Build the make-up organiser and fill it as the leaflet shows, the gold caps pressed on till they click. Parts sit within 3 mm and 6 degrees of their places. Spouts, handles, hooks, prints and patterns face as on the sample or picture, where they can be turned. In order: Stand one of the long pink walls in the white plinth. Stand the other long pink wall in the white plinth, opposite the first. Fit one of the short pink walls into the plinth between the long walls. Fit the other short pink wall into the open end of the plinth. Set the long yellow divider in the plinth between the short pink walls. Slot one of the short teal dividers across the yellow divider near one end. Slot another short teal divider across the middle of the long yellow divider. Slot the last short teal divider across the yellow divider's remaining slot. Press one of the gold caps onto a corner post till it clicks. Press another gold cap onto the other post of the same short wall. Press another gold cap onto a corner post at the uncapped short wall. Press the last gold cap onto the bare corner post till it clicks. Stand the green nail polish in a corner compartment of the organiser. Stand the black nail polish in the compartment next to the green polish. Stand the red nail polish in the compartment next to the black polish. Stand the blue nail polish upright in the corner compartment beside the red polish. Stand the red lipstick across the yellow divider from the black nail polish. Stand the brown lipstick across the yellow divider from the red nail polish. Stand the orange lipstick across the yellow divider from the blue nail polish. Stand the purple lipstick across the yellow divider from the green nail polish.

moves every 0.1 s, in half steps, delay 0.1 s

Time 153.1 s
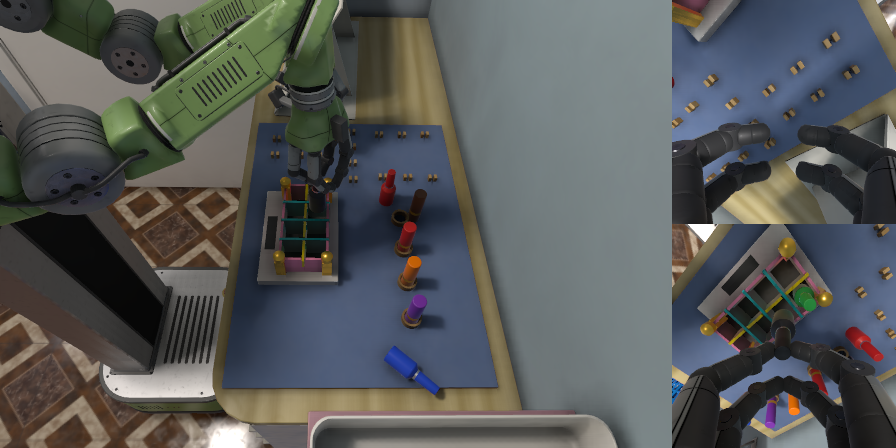C556 R500629357510599490564501577010t518486646i518512646m482505645r482494645e428589328 L495643418514599500424511564021t518518630i518481631m482481631r482519631e415608414

hold
hold
hold
hold
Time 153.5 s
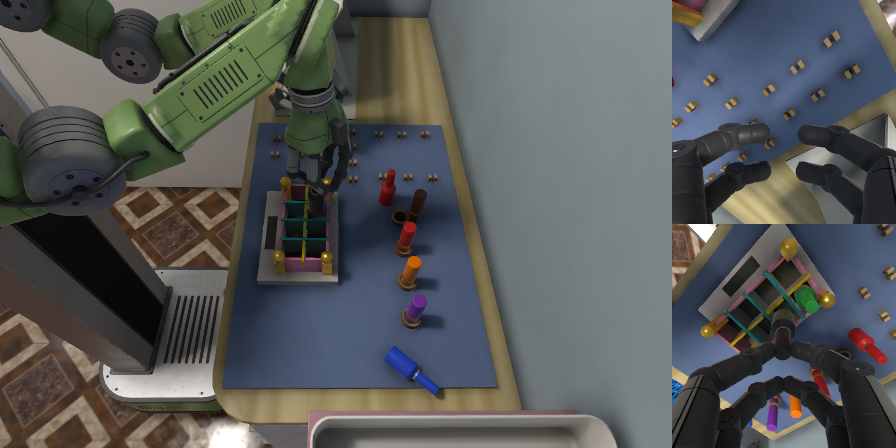C556 R500629357510599490564501577010t518486646i518512646m482505645r482494645e428589328 L495643418514599500424511564021t518518630i518481631m482481631r482519631e415608414

R500500500
hold
hold
hold
R496504499500500498500
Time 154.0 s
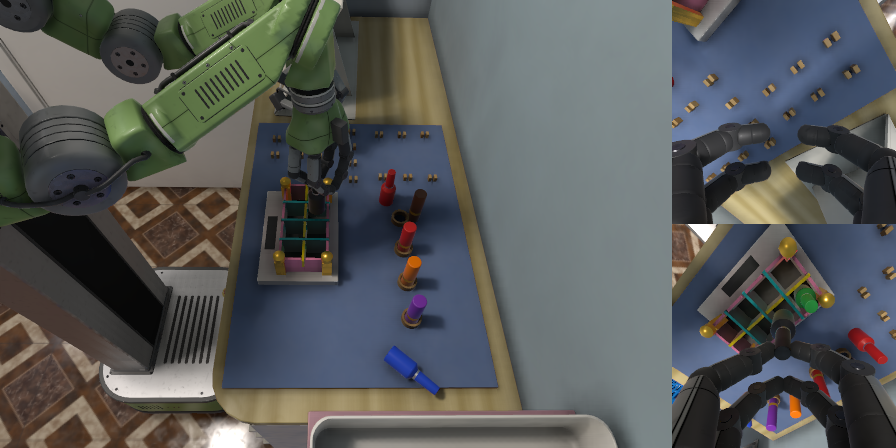C556 R500629357510599490564502577010t518486646i518512646m482505645r482494645e428589328 L496643418514599500424511564021t518518630i518481631m482481631r482519631e415608414

R496508499
R498518498
R498526500
R498534500
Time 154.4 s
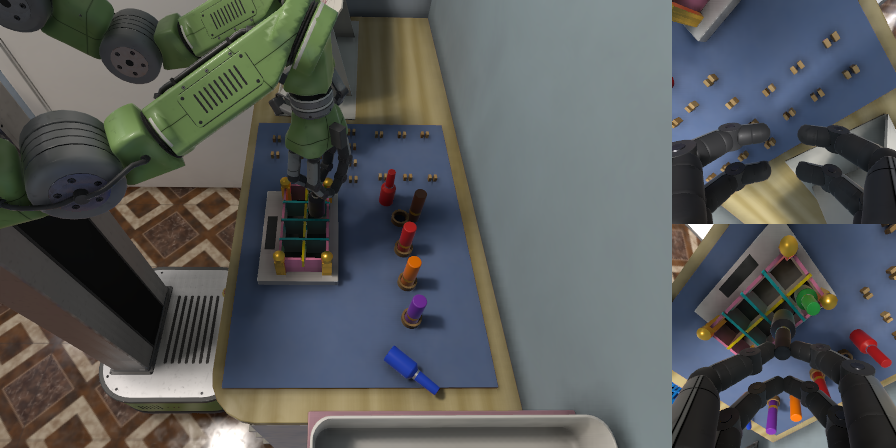C556 R500633357511599490564501577010t518486646i518512646m482505645r482494645e427591328 L495643418514599500424511564021t518518630i518481631m482481631r482519631e415608414

R498538498
R498538498
R498532498
R498522498
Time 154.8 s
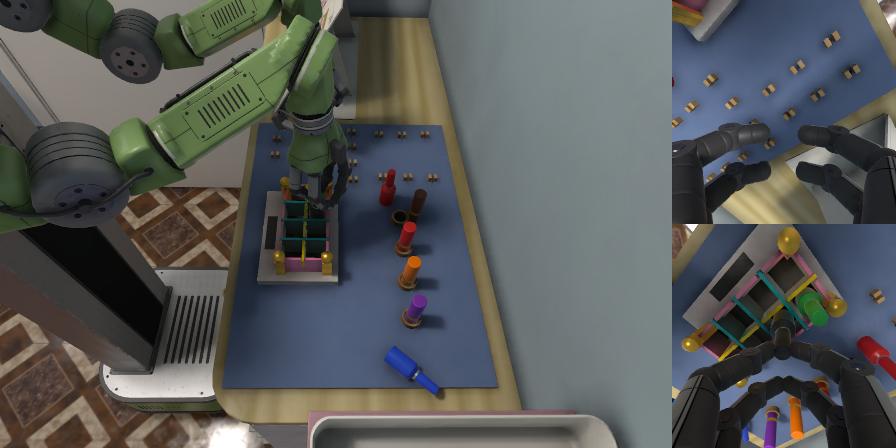C556 R500640357510599490564501577010t518486646i518512646m482505645r482494645e427594328 L496643418514599500424511564021t518518630i518481631m482481631r482519631e415608414

R498514498i500485494
hold
hold
R498496500
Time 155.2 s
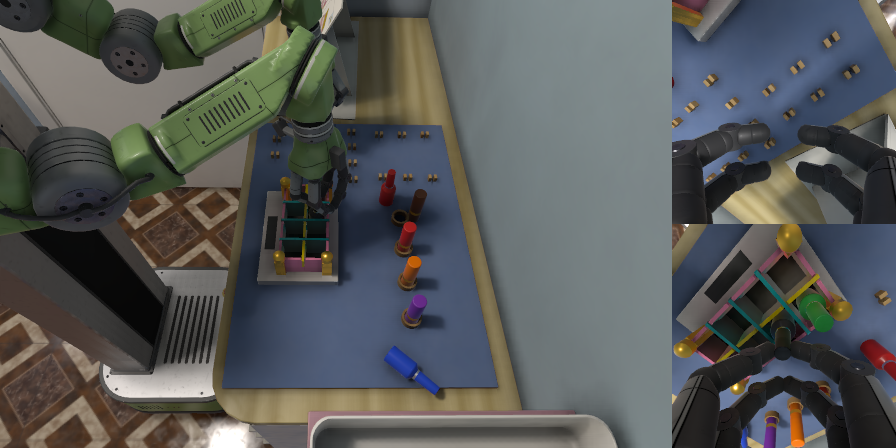C556 R500643357511599490564501577010t518486646i518512646m482505645r482494645e426596328 L495643418514599500424511564021t518518630i518481631m482481631r482519631e415608414

R498494500
R496494503
R494496503
R496500503
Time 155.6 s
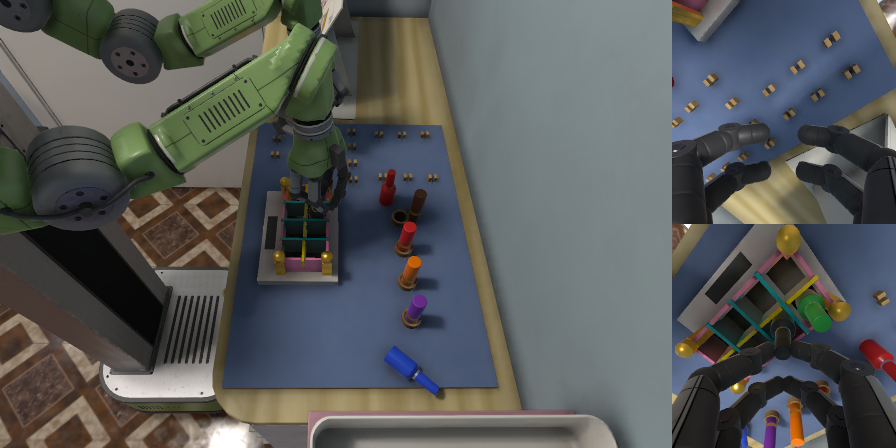C556 R499642357511599490564501577010t518486646i518512646m482505645r482494645e426595328 L496643418514599500424511564021t518518630i518481631m482481631r482519631e415608414

R498504500
R498504498
hold
hold
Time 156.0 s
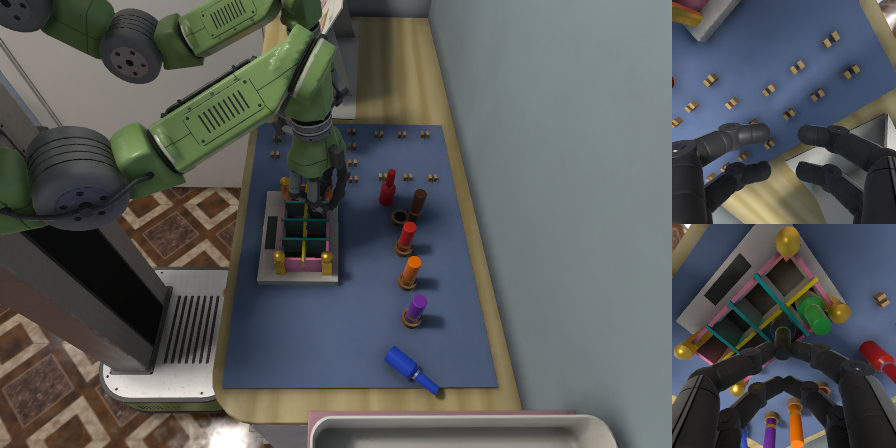C556 R499643357511599490564501577010t518486646i518512646m482505645r482494645e426596328 L496643418514599500424511564021t518518630i518481631m482481631r482519631e415608414

hold
Rt500506498i500492498m500493497r500507497
Rt500499500i500499500m500499500r500501500
Ri500501500m500501500r500499500
Rt500499500i500502500m500501500r500499500
Rt500498500i500502500m500502500r500498500
R498498500t500497500i500503500m500502500r500497500
R498488500t500491500i500508500m500513500r500487500
R500476500t500489500i500511500m500518500r500484500
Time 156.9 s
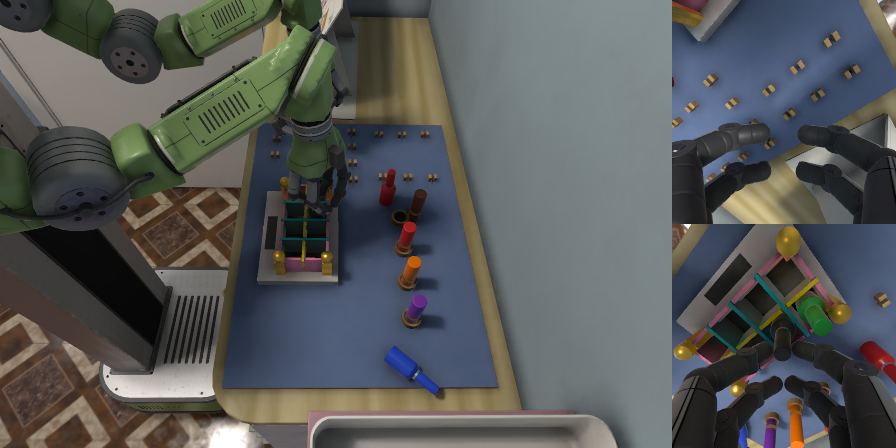C556 R499642358511599490564501577021t518480646i518517647m482510646r482488646e426595328 L496643418514599500424511564021t518518630i518481631m482481631r482519631e415608414

R504464501502500500500t500493500
R513458506r500492500
R534470516503500504500m500504500
R556488525505502505500
